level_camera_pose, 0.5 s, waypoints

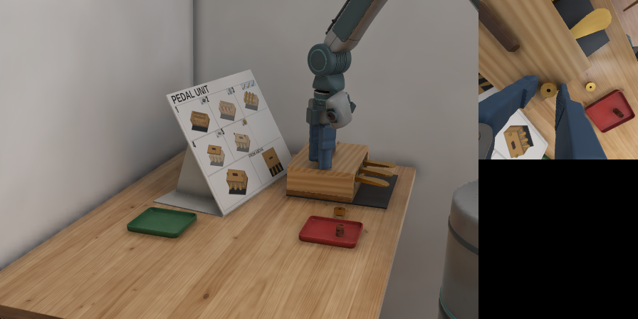R 210 464 1474, 0 100 0, 30 0 -96, 36. Base. Camera 561, 1 30 95, 100 -2 0
R553616619500600500530500404036 B500500500

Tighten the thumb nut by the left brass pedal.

R555616622501600499600499492036
